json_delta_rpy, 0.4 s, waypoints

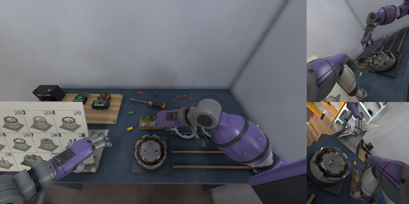R 370 -122 89, 26 2 -97, 42 90 13, 15, tips 17 26 107, 18 68 107, 6 43 74, -10 40 66. L 310 128 116, 25 -30 -92, -58 71 -39, 70, tips 15 -4 125, 21 -89 125, 4 -89 125, -12 -90 122. Base. Camera 132 -20 539, 65 -17 -74, -25 -97 0

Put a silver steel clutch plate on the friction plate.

{"right": {"position": {"x": 15.4, "y": -134.2, "z": -26.1}, "rotation": {"roll": -4.7, "pitch": 8.1, "yaw": 24.7}, "thumb": {"thumb_x": 0.4, "thumb_y": 0.2, "thumb_z": -0.1}, "index": {"index_x": 0.0, "index_y": 0.0, "index_z": -0.1}, "middle": {"middle_x": 0.0, "middle_y": 0.4, "middle_z": -0.4}, "ring": {"ring_x": 0.0, "ring_y": 0.0, "ring_z": 0.1}}, "left": {"position": {"x": 0.0, "y": 0.0, "z": 0.2}, "thumb": {"thumb_x": 0.2, "thumb_y": -0.5, "thumb_z": 0.2}, "index": {"index_x": 0.0, "index_y": -0.5, "index_z": -0.2}, "middle": {"middle_x": 0.0, "middle_y": -0.9, "middle_z": 0.0}, "ring": {"ring_x": -0.1, "ring_y": -0.3, "ring_z": 0.0}}, "base": {"forward": -0.1, "left": 0.0, "turn_left": 0.0}}
